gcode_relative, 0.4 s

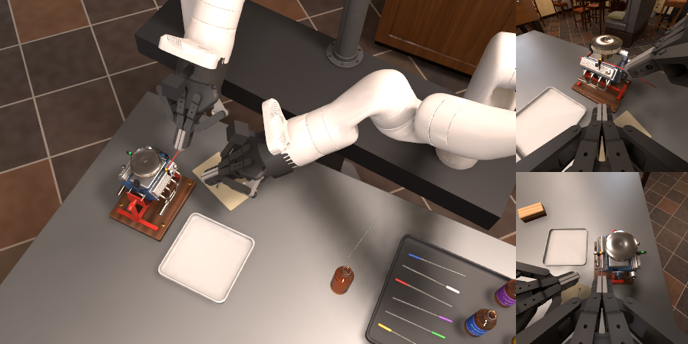R 458 -77 979, 61 5 -79, 8 -100 0, 0. L 469 -9 929, 50 -67 -55, -80 -60 0, 0. Camera 818 268 1707, -44 -25 -87, -52 85 2

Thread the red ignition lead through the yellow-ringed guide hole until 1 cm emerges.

T1 G91 G1 X15.9 Y2.1 Z-0.4
